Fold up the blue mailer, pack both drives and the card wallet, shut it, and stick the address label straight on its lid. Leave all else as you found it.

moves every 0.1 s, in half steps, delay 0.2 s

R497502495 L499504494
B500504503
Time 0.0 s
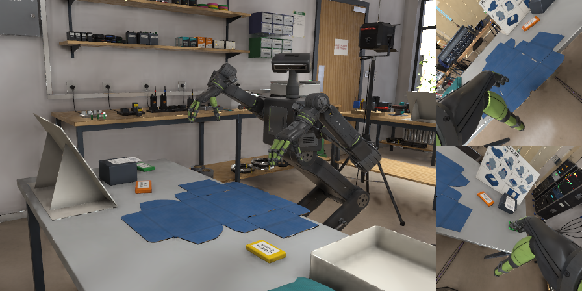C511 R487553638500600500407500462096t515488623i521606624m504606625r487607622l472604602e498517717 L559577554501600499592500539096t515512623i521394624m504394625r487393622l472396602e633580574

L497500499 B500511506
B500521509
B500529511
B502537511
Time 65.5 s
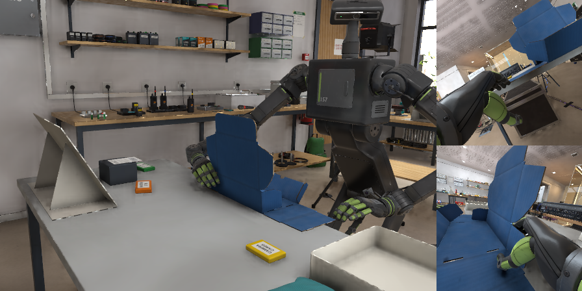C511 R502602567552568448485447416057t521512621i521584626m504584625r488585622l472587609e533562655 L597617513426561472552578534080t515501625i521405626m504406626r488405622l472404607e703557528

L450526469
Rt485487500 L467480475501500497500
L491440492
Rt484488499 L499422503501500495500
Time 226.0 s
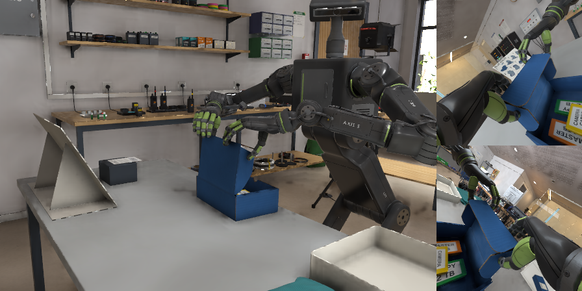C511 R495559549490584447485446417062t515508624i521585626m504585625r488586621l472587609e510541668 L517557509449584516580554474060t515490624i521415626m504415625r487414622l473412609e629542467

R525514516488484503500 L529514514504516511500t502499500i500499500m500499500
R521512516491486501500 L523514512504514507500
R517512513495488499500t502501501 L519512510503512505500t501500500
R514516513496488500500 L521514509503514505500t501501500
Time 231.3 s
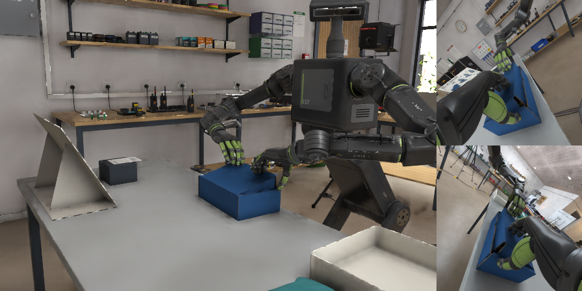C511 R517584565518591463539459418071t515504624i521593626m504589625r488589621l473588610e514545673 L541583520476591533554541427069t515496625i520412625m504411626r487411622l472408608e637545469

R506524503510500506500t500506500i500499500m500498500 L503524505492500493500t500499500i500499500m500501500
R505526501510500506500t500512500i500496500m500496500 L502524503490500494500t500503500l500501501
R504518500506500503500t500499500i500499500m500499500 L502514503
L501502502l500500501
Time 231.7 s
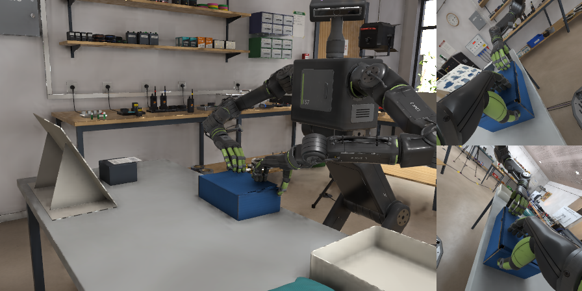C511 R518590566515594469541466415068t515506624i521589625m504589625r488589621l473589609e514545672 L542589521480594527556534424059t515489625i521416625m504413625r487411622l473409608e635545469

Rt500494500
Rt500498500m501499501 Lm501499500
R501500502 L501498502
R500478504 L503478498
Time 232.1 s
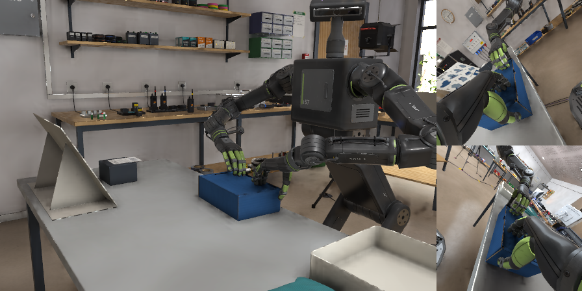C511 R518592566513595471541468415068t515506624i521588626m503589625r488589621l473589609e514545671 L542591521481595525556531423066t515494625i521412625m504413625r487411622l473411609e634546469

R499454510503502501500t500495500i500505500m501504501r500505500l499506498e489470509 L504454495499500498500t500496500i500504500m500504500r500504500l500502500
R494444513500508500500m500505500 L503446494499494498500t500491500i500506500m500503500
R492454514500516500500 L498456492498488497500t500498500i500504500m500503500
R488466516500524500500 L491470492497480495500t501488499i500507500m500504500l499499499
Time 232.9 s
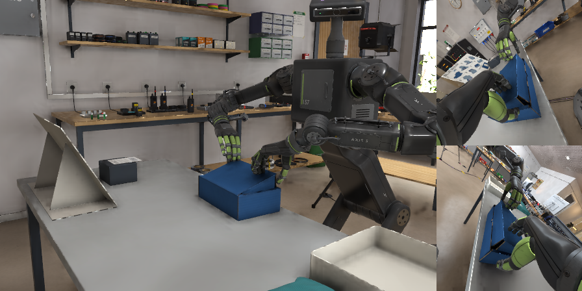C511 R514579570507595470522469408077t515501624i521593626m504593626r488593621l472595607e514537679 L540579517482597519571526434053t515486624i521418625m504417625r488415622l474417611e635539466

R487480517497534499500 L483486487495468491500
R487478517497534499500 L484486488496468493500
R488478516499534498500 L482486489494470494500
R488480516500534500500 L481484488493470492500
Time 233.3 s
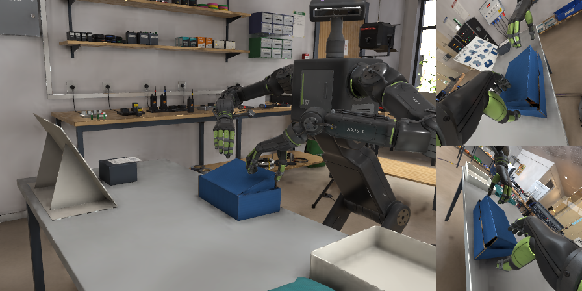C511 R511575573499594467497467406077t515501624i521593626m504593626r488593621l472595607e518533686 L536576514485598511586519452058t515490625i521416625m504416625r487415622l474417611e632539466

R487480517498534501500 L481484488495470491500
R486480515497534499500 L481486488495468491500
R487480514497532499500 L484488488494470494500
R492486509500522500500 L492490493496482498500
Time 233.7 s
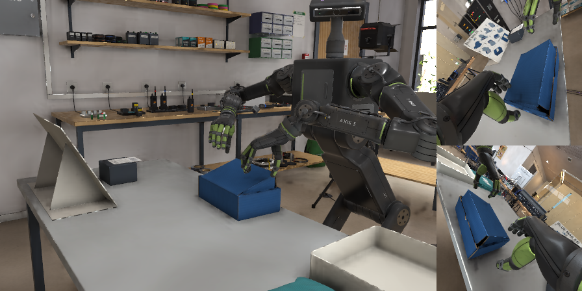C511 R507571577490594468473466410077t515501624i521593626m504593626r488593621l472595607e521533690 L532573511489599505595512473058t515490625i521416625m504416625r487415622l474417611e627540466

L499494498499494498500
R503498501
hold
hold
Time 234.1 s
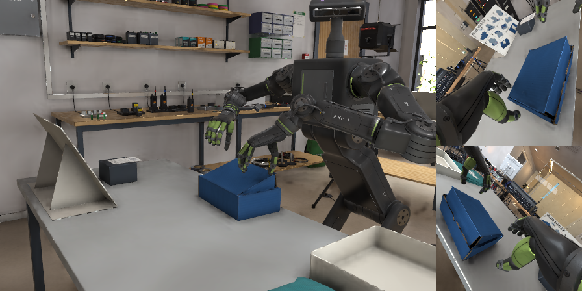C511 R505569578486594469461466414077t515501624i521593626m504593626r488593621l472595607e522534690 L530572509491600501598509484058t515490625i521416625m504416625r487415622l474417611e623542467

hold
hold
R501498502
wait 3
R497512499488506507500t500505500i500496500m500495500r500494500l500496502 L490496535498490508500t500495500i500505500m500505500r500505500l499503498
R496524500476510514500 L479492572497480518500
R498520508471508517500i500496500m500495500r500494500l500496501e543524526 L475488588496478521500i500505500m500505500r500505500l499500498
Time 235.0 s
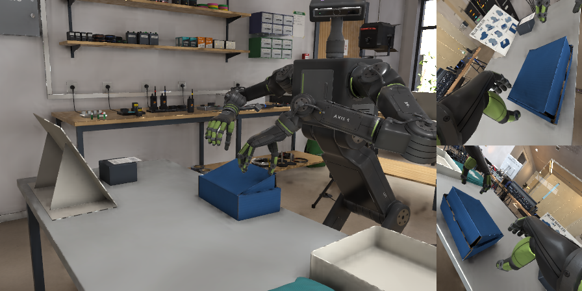C511 R505569578486594469461466414077t515501624i521593626m504593626r488593621l472595607e522534690 L530572510491600501598509484058t515490625i521416625m504416625r487415622l474417611e623542467

R501508513469506518500t500504500i500496500m500495500r500496500l500495501e549522529 L477486585498478520500t500495499m500501500r500506500l499503499
R506502515469506518500t500504500i500496500 L486490580499478522500t501481497i500510499m500505499r500506500l500504500
R511500515471506517500t500510500i500495500 L496496574497476523500t500496500i500505500m500505500l500505500
R517498513471504517500t500502500i500498500 L508498567495476524500t500500501
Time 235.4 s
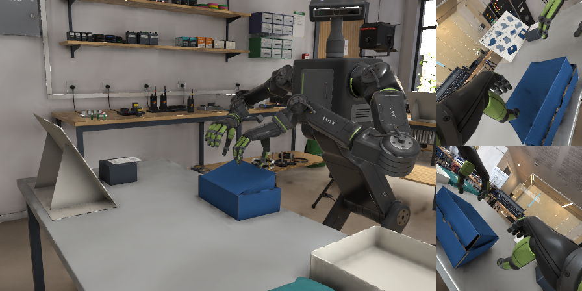C511 R504572579473584452461445426067t515506624i521588626m504587626r488586621l472589609e531539696 L524570526478597497597522499048t515484624i521422625m504421625r487422622l473419609e610553475

R520500514471504517500t501513499i500493500m500495499 L518500559498476524500t500493499i500505500m500502500e474552563
R521504516472506516500t500497500i500501500m500499500 L521502553497476523500t500502500i500499500m500501500e480546562
R521504516475506517500m500501500 L519502549496478521500t500501500i500501500r500502500l500502500e481542564
R522506515477504516500i500503500 L516510537497480518500m500502501
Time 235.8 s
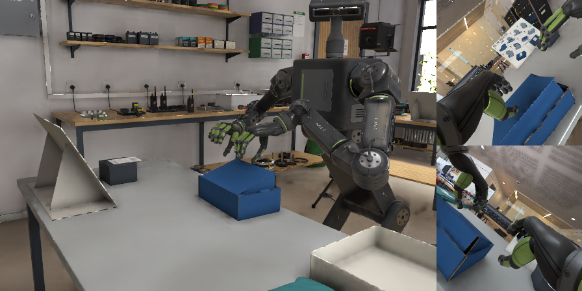C511 R506571581462566435468425442055t515513624i521583626m504584625r488585621l472587609e552553699 L525570541462592490591539516034t515477624i521428625m504426625r488426622l473424609e602566489

R526508513477504513500 L513524518498482517500
R528508509476504514500 L508530507498486517500t500497500i500504500m500505500r500505500l500505500
R533506509472504516500 L504526500496496521500t500498500i500501500m500501500
R537506509471504517500e592512408 L500522496492504526500t501486497i500507499m500504499l500503500
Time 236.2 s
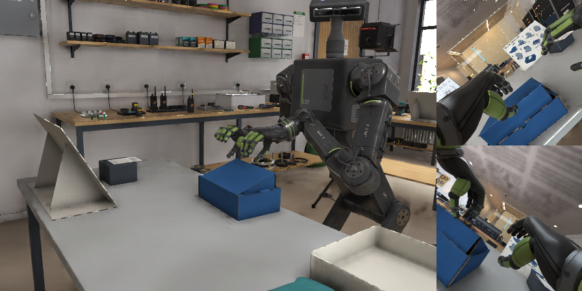C511 R511572584453549426475413458060t515510625i521584626m504584625r488585621l472587609e589572684 L528572549452586481581552528034t515477624i521429625m504428626r488428622l473426609e602574500

R541506507469502518500e563500434 L496518493491510528500t500498500i500501500m500501500
R534506508472502516500e540498454 L493510495492512523500t501486496i500508498m500505498
R518502503484502509500e518500478 L489490493498506501500m500504499r500505500l500505500
L483472491506498483500t499505502i500498501m500500501r500502500l500502500
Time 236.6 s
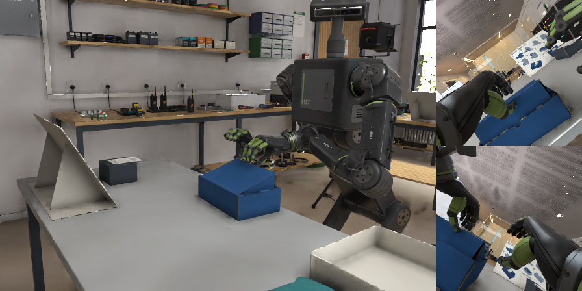C511 R519573586446525420486403479060t515509625i521584626m504585625r488585621l472587609e611575664 L528577548436574478570567524021t516469623i521434625m504432625r488432622l473430609e609575497

L480466493509496476500t498512503r500499500l500499500
L481468490507496475500t498514504e450490510
L482466489507496475500t500505501e446486510
L481466490508496474500t501500500
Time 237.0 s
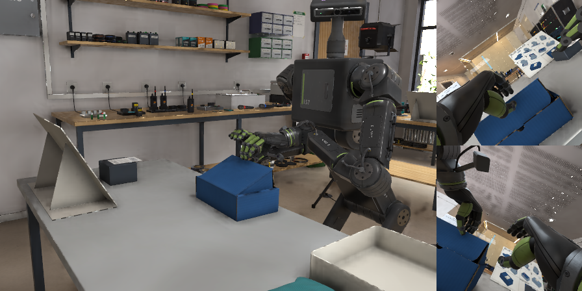C511 R521573586444518419490402485060t515509625i521584626m504585625r488585621l472587609e613575661 L525573547441579481574562525021t515470624i521434625m504433626r488434622l473432609e605573497

L480468489508498474500
R500500500 L482474489507498480500
L490484494503498489500t500499500
hold
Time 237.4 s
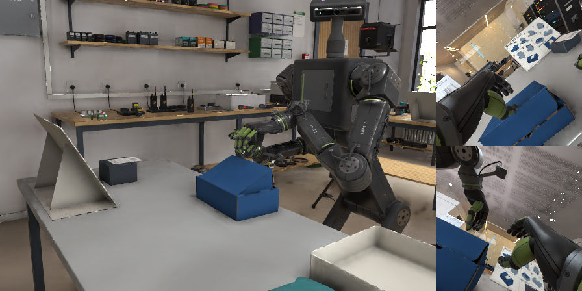C511 R521573586445518419490402485060t515509625i521584626m504585625r488585621l472587609e613575661 L521566545458590485584545531027t515475625i521433626m504432626r488432622l473430609e594570499

L499498498500500500500
hold
hold
hold
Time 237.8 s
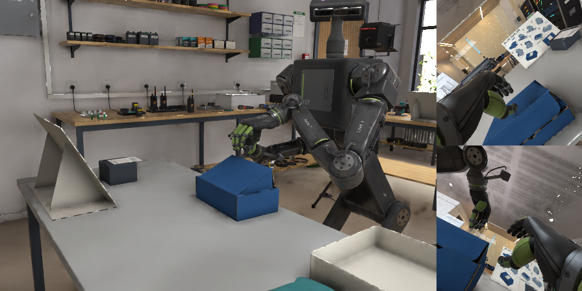C511 R521573586445518419490402485060t515509625i521584626m504585625r488585621l472587609e613575661 L520565544463592486586540532026t515474625i521433626m504432626r488432622l473430609e591569501

hold
R499498498 L501500497
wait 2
R489502481500496500500e475510505 L502500476501514506500t500501500i500498500m500499500r500498500l500498500
R478504462502494499500e450520513 L504498451501528513500t500505500i500495500m500495500r500495500l500495500
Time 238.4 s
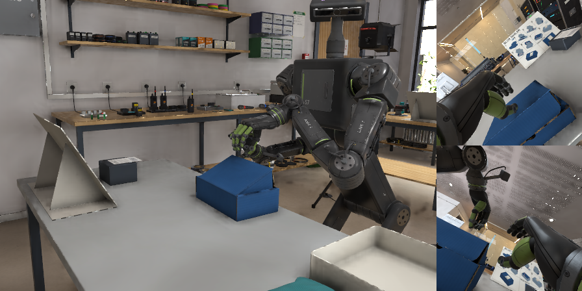C511 R521573586445518419490402485060t515509625i521584626m504585625r488585621l472587609e613575661 L520565544463592486586540532026t515474625i521433626m504432626r488432622l473430609e591569500

R475504452502494499500e441522513 L506496439501532518500
R475504452503494498500e439520510 L509496439501532518500
R476504454503492498500e439518507 L508496442501532518500
R476504458502492499500e439516503 L511496443503532517500t500504500i500496500m500496500r500496499l500496500
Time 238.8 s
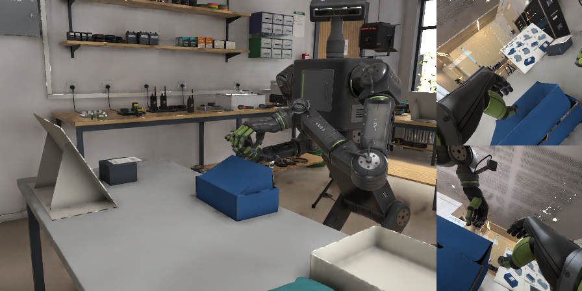C511 R517574579448519417490402484060t515509625i521584626m504585625r488585621l472587609e604579663 L520565536454588493587547518034t515477625i521429626m504429626r488428622l473426609e605565486

R474504467e453514495 L525502444503532517500t500505500i500495500m500495500r500495499l500495500
R474504475 L542508444502532520500
R476502479 L549510444502532520500r500498500
R477500481 L548512447501532518500t500502500i500498500m500498500r500498500l500498500
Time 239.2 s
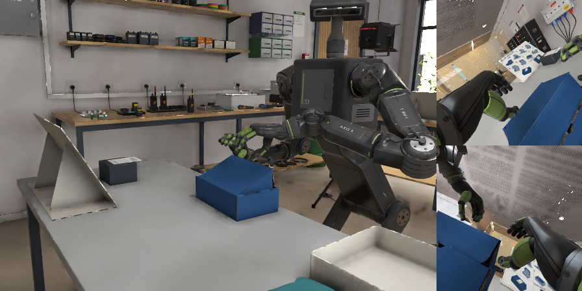C511 R512575570452520415490402482060t515509625i521584626m504585625r488585621l472587609e592583663 L523564523443582506582557497041t515481625i521425626m504425626r487424621l473422609e629550471

R484502488 L543520462501528513500
L536532479502524511500
L530544496501518509500
R501498502 L523546508500514507500
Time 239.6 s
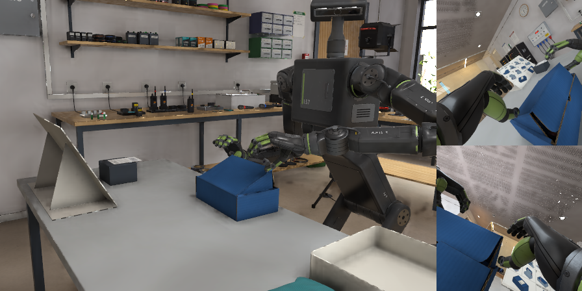C511 R507576566452520415490402482060t515509625i521584626m504585625r488585621l472587609e587585660 L533568512436574520571567480047t515484625i521422626m504422626r487421621l473419609e650537469

R506498494 L507530517
R508500486 L493512520501502502500
R511500482 L485504522
R511498482 L484502521
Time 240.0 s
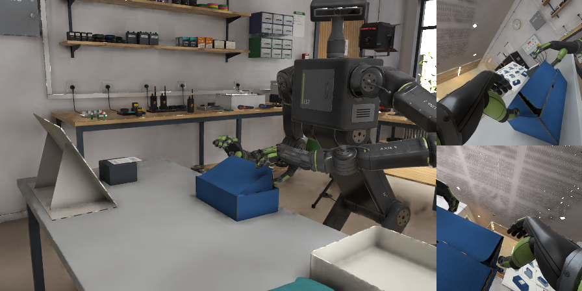C511 R508576565452520415490402482060t515509625i521584626m504585625r488585621l472587609e587585659 L538576513435571527565571473048t515484625i521422626m504421626r487421621l473419609e655543473

R505486488 L489490513
R497474495 L492476502
R491468496499500498500t503501500 L490470499
R490468494t503502500 L489468497
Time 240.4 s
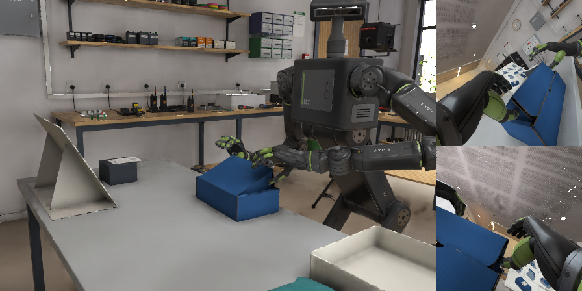C511 R510575562452521415490402482061t513508624i521584626m504585625r488585621l472587609e588585657 L535576517434570527565571473049t514486625i521422626m504421626r487421621l473419609e652545473

R489470493t504502500 L488470495t502498500
R487472494t504503500 L488472495
R492482498 L492482498
R497492499 L496494500500500500500t503498500
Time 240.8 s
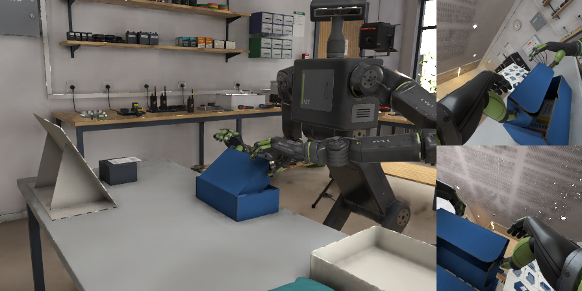C511 R508569560452521415490402482061t513508624i521584626m504585625r488585621l472587609e584585658 L533570515434571527565571473049t514486625i521422626m504421626r487421621l473419609e650540470

Rt503503500
hold
R499498503t504503500 L501498502t503498500
R492498514 L505496493
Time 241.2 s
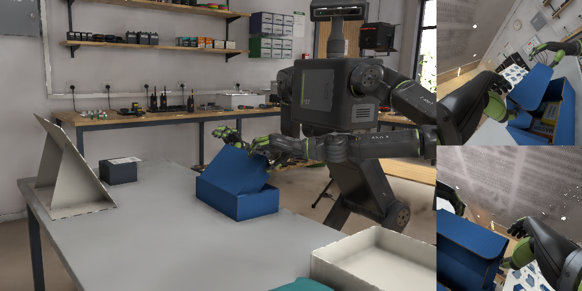C511 R507566560452521415490402482061t514508624i521584626m504585625r488585621l472587609e582585659 L532568515435571527565571473049t514485624i521422626m504421626r487421621l473419609e648538469

R489500525 L512494484i500501500m500501500r500504500l500504500
R499502526t503503501 L506484487500498496500t501492499i500504499m500503499r500507500l500507500
R514504524500500500500t500501501 L498474492497496490500t500492499i500505499m500504499r500502500l500502500
R522506522t498499500 L494470494496494489500t499492499i500505499m500504499
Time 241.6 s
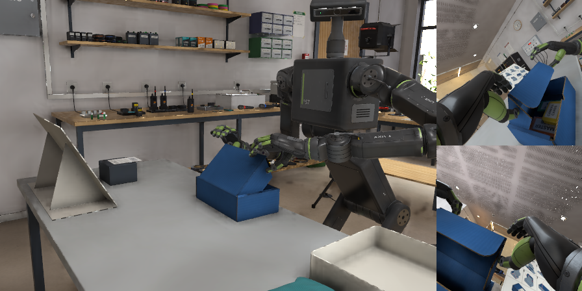C511 R505566562452521415490402482059t517510624i521584626m504585625r488585621l472587609e582585660 L534567513435571527565571473047t516484624i521422626m504421626r487422621l473420609e650537469

R521506520t497498500 L494470494496494489500t499501500i500501500m500502500r500500501l499500500
R520504519 L495472499498494489500t499499500l500501500
R520504519t499499500 L493474500498494489500t499503501i500499501r500501500
R520504519 L492474502496494489500t500497500i500501500r500501500
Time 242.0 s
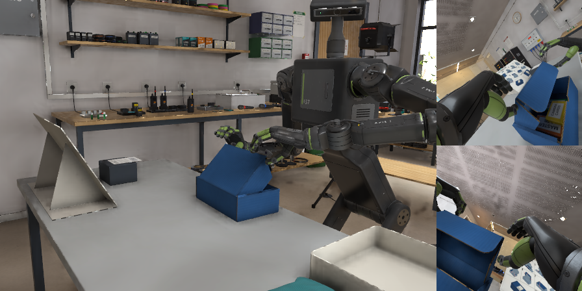C511 R509568567452521415490402482059t516510625i521584626m504585625r488585621l472587609e587583664 L533562511439576523571565474035t516476624i521427625m504426625r487424621l473423609e647525465

R520506519 L491474501496494489500t500502500i500501500m500501500
R520506519 L490476503497496488500t500502500e487484494
R527508510490502499500 L482482522496494484500e459498493
R533512497478504499500e552502461 L470492545493490476500e421506487
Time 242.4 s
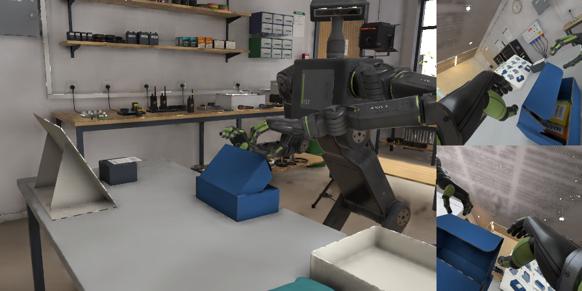C511 R514569570452521415490402482060t515509625i521584626m504585625r488585621l472587609e592581666 L532556511445581519578558476035t515477624i521427625m504426625r488426622l473424609e643517462

R535516489468506497500e549502449 L461494557492486470500
R536516486466508497500e540502449 L458496559491486468500t500499500m500501500r500501500l500501500
R530516480470508496500e525504456 L465498559492488474500t500496500i500501500
R525514472477506497500e507506464 L472504560494490481500t500500501i500500501
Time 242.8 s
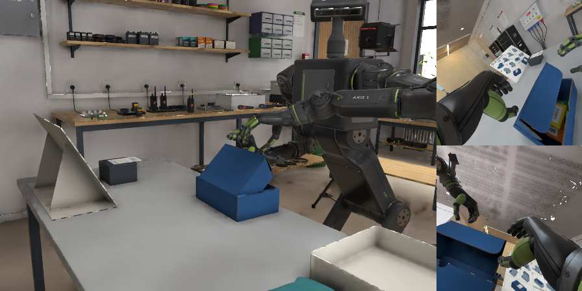C511 R521571570450509414488401497060t515509625i521584626m504585625r488585621l472587609e602581660 L527554518458590512588543480037t515479624i521427625m504427625r488426622l473424609e628517460

R519508464486502499500e491508473 L477510560494492485500t500496499i500502500m500501500
R513508458e484510479 L482514561496494489500t500501500i501500500m499500500
R506504467e484508488 L482514561497496490500t500501500
L482514561497496490500i500499500
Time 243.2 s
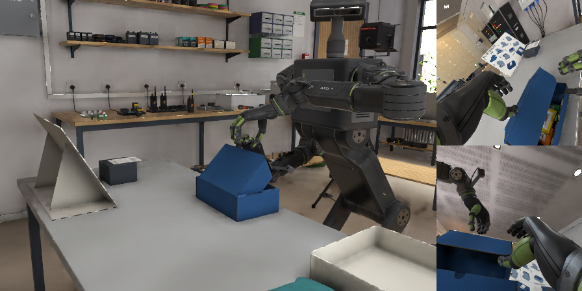C511 R527573564446495416487402515060t515509625i521584626m504585625r488585621l472587609e604582651 L521556531473596505595528485035t515477624i521428626m504428625r488427622l473424609e604517464

L488508544498496492500
L497504518
hold
L503498501
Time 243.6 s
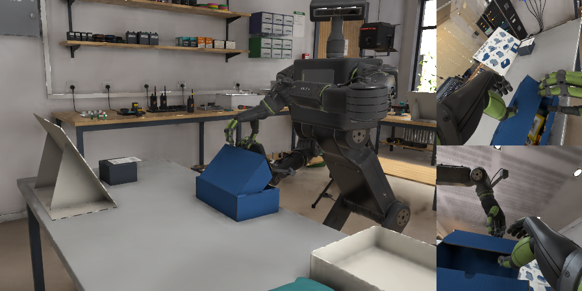C511 R527574560446495416487402515060t515509625i521584626m504585625r488585621l472587609e602583650 L518559543480598502597521488035t515478624i521428625m504428625r488427622l473424609e588519470

hold
hold
hold
R500500504 L499498503
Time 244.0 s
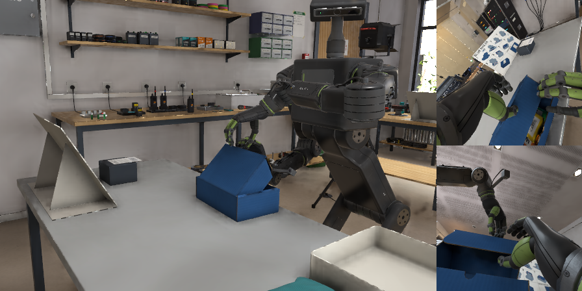C511 R527574560446495416487402515060t515509625i521584626m504585625r488585621l472587609e602583650 L518559543480598502597520488035t515478624i521428625m504428625r488427622l473424609e587519471

hold
hold
R493498492 L501504502t500498500i500502500m500502500r500502500l500502500
R486496483e479510491 L500512504t501495499m501501500l500503500
R483494478e472512491 L500516504t501486497i500506499m501503499
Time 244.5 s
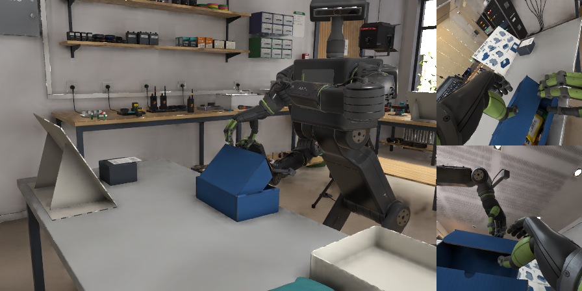C511 R527574560446495416487402515060t515509625i521584626m504585625r488585621l472587609e602583650 L518559543480598502597520488035t515478624i521428625m504428625r488427622l473424609e587519471

R481496479e473510490 L500516504499500503500t500496499i500502500m500501500
R482496480e475508489 L500514504t501490498i500505499m500503499
R486494483e477506492 L502514503t499508502i500498501m500500501
R493486492502500499500e489502504 L501506502t499509502
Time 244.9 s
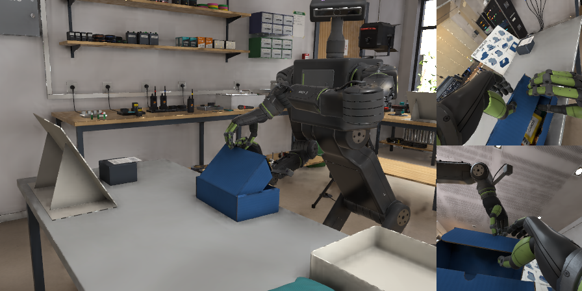C511 R524574556446495416487402515060t515509625i521584626m504585625r488585621l472587609e597585648 L518562544479598502597521488023t516469623i521432625m504430624r488429622l473427609e587521471

R504478502505500497500e502498520 L501498502t498510502
R511474507507500496500e509494525 L501490502t499504500
R514472508507498496500 L502488503t500499500
R511470507507498496500 L501488502
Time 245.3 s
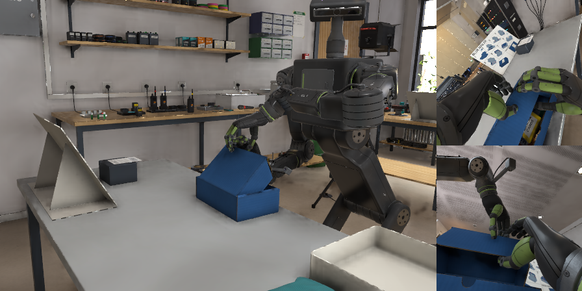C511 R522571553446497416486402513060t515509625i521584626m504585625r488585621l472587609e595586649 L518564544479598502597521488032t515477625i521430626m504430625r488429622l473427609e587522471

R510470506508498493500 L501488502
R507468505508498493500 L498490501
R507468505507498496500t500503500 L497492499
R505472504 L496494498t500497500
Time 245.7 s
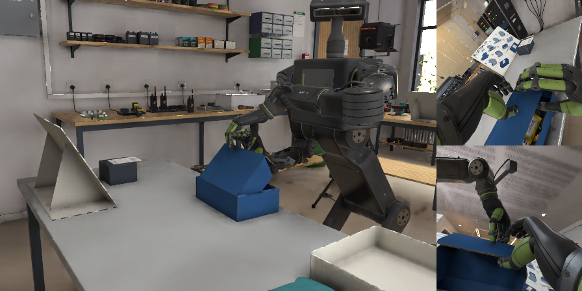C511 R525566554447504415482402507062t515508625i521584626m504585625r488585621l472587609e597584653 L518561544479598502597522488033t515478625i521430626m504430625r488429622l473427609e587521471

R504474502502500499500t501505500 L495496496t500497499
R501476502 L493498495
R500478500t503506500 L493498495
R497480499t503507500 L493500495
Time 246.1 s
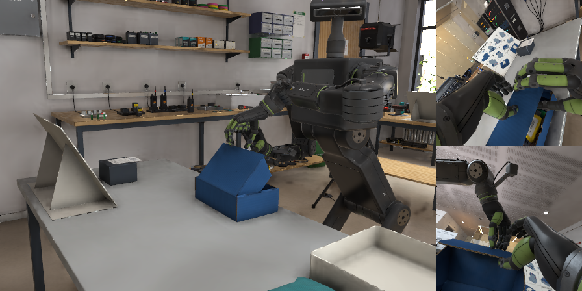C511 R526560555448509415480402503063t513506624i521584626m504585625r488585621l472587609e598583655 L518559544479598502597521488032t516477625i521430626m504430625r488429622l473427609e587520471

R496480498t504507500 L493502495t498497500
R494482497t504508500 L493504495
R493484495 L494504497t498498500
R495486499t504509500 L496506498t498500500
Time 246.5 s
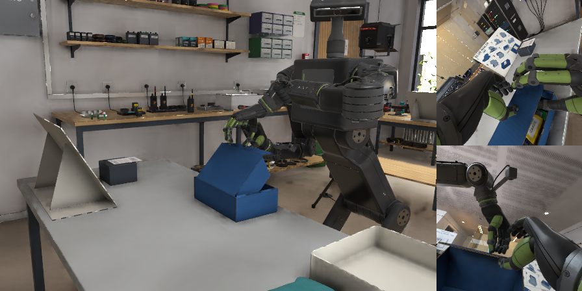C511 R525556555448509415480402502063t513506624i521584626m504585625r488585621l472587609e598583655 L516558543479598502597521488031t516476624i521430626m504430625r488429622l473427609e587519471

Rt504510500
Rt504512500 Lt499502501
Lt499503501
Rt504513500
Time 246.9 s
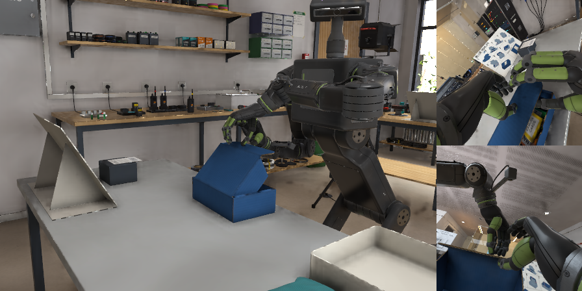C511 R524554554448509415479402502064t514505624i521584626m504585625r488585621l472587609e597584654 L516557543479598502597521488028t515473623i521430626m504430625r488429622l473427609e587518471

Rt505514500 L499510498502500499500t499504501
Rt505514499 L496512498505500493500t499505501
R499496498t504514499 L495518496510500485500
R496496498t504514499 L495522496512500481500t498505501
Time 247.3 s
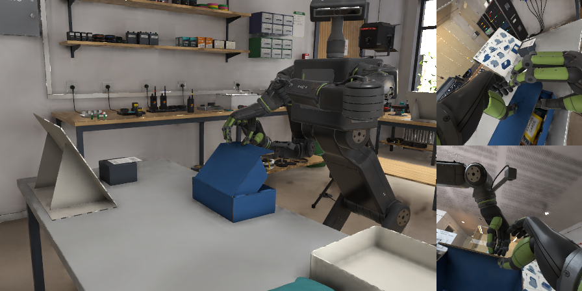C511 R524554554448509415480402502063t514506624i521584626m504585625r488585621l472587609e597584654 L516557543479598503597521488028t515473624i521430626m504430625r488429622l473427609e587518471

Rt504514500 L496522498513500479500t499505501
R496496498 L496520498513500479500
R496496498 L497520499512500481500t499506502
R496496498 L500520500511500480500
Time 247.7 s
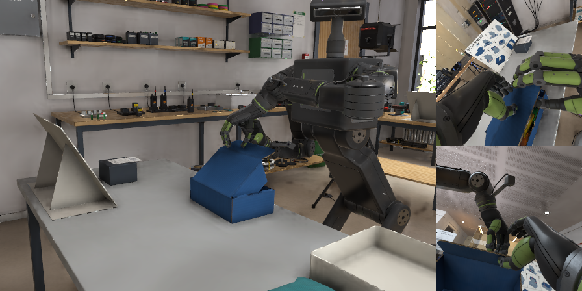C511 R524554554448509415479402502060t516509624i521584626m504585625r488585621l472587609e596584654 L515559543492599511599509489029t514474624i521430626m504430625r488429622l473427609e587518471

R496496498t501509499 L502518499511500480500t500506501e495498503
Rt500508500 L503512501509500488500
Rt500507500
Rt499506500 Lt501507501
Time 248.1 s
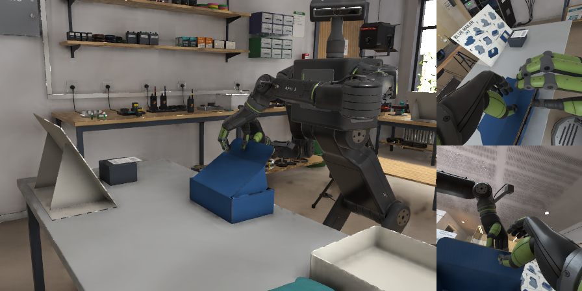C511 R523554554448509415479402502056t518513624i521584626m504585625r488585621l472587609e596584653 L515562543507598520599495489030t514475625i521430626m504430625r488429622l473427609e586517471

Rt499505500
R501500502t499504499
R506508503t498504499 Lt502508501
R512516509t498503499
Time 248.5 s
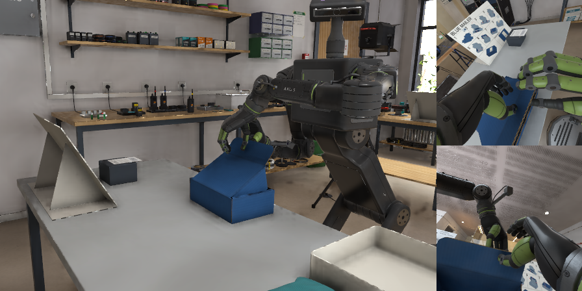C511 R523554554448509415479402503056t517513625i521584626m504585625r488585621l472587609e596584653 L515562542509597522599493489030t514475624i521430626m504430625r488429622l473427609e586517471

R515522514t498502500 Lt502508500
R513524523t498501500 L504500502t501511500i500495500m500495500r500495500l500495500
R500522539508502498500t498499500 L498490501498494497500t501510499i500493500m500493500r500493500l500493500
R485518555515502494500t500497500i500499500m500499500r500499500l501499500 L496480500496488493500t499502500
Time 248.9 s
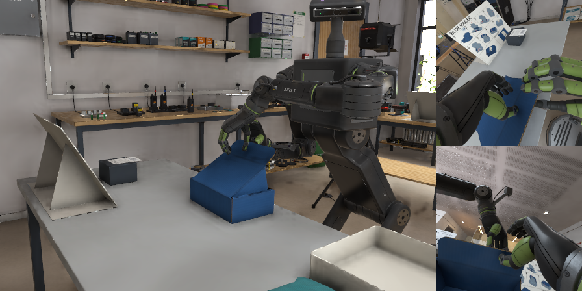C511 R525557555448509415479402503055t516514624i521584626m504585625r488585621l472587609e598583655 L515563543509597522599493489035t515480625i521430626m504430625r488429622l473427609e586518471

R474514563518502492500t500496500 L494474501493486492500t499497500
R468514560522502490500 L494476501494486490500t499495500
R463514544528504489500 L494476501495488491500
R460514527532506488500 L496476500495488491500t500504500i500495500m500494500r500495500l500495500
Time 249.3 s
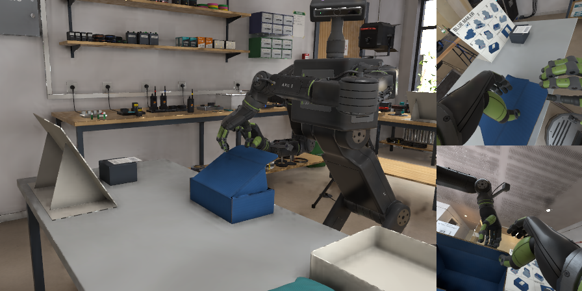C511 R523561566448518417476403494056t515512624i521583626m504584625r488585621l473586609e599580666 L515560542511597520599489497048t515486625i521423626m504423625r488422622l473421609e583515473

R460516518534506487500 L498484501495486491500t500517500i500483500m500482500r500483500l499484498
R457516518535506485500 L498494501495486491500t500517500i500483500m500483500r500483500l499484497
R457514518535506485500 L499500503495486491500
R457514518534506487500t501501500r500498500l500499500 L499500503495486491500
